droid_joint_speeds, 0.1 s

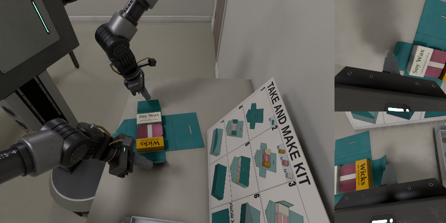R joints 88 26 -119 112 -29 -43 -55, 560 -81 832, 58 34 -74, 52 -85 1, 0. L joints 101 7 -129 132 -70 -24 63, 405 182 830, 26 17 -95, 53 -85 -1, 0. Torso joints 704. Camera 766 -302 1397, -33 58 -74, 90 44 -5

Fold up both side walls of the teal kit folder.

[0.00, -0.10, 0.03, 0.02, -0.11, -0.07, 0.14, 1.00, 0.00, -0.04, 0.04, -0.12, 0.01, 0.07, -0.07, 0.99, -0.001]
